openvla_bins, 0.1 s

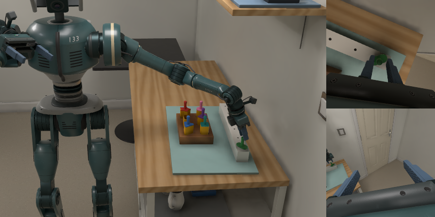R -410 -164 1303, 78 54 -32, -47 17 -86, 110. L 344 113 1718, 32 81 50, 23 44 -87, 30. Base. Camera 1797, 2 -89 -45

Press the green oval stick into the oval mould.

128 128 128 128 128 128 255 128 135 131 128 128 128 69 128 128 128
